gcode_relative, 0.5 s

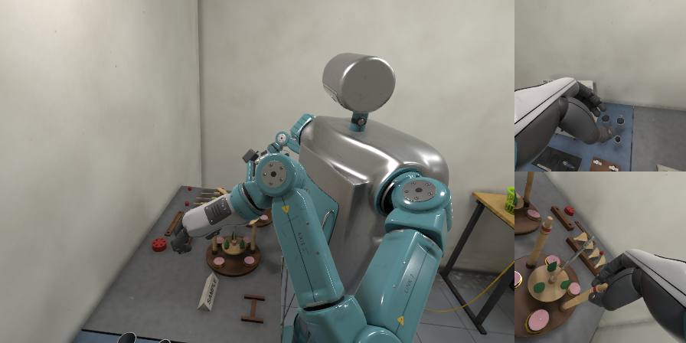R 92 -555 181, 3 -1 -100, 98 -18 4, 9, tips 15 35 124, 22 59 125, 4 58 125. L 460 131 428, 11 -46 -88, -97 -24 0, 31, tips 15 -23 125, 22 -69 125, 4 -70 125. Base. Camera 500 549 784, -31 -84 -44, -95 31 7

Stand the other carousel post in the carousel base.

T1 G91 G1 X0.2 Y-0.1 Z-5.7 A0.0 B0.0 C0.0 S0.0
T1 M100 (thumb) 1.0 0.1 1.0
T1 M100 (middle) -0.2 -1.6 -0.3
T2 G91 G1 X0.0 Y0.0 Z0.0 A0.0 B0.0 C0.0 S31.9
